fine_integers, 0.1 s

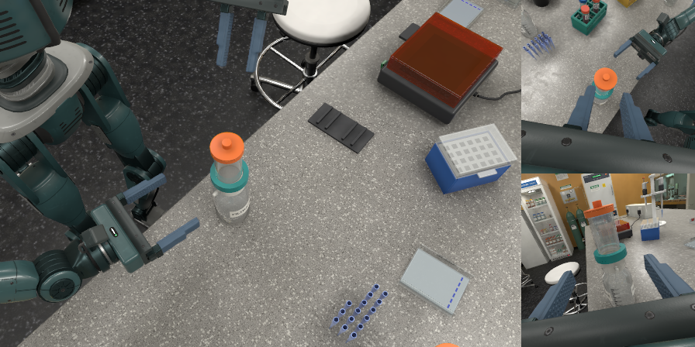R 465 -107 1069, 37 93 -4, 93 -37 -1, 92. L 484 65 1257, 19 -63 -75, -96 -26 -2, 34. Base. Camera 746 -326 1743, -24 44 -87, 86 51 2
46505,-10727,106865,-15161,-10171,-14469,9175,48438,6478,125716,20639,-15869,7944,3379,0,0,0

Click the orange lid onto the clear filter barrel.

46440,-10953,107081,-15130,-10207,-14485,9175,48460,6494,125683,20644,-15868,7938,3379,4,-2,-1
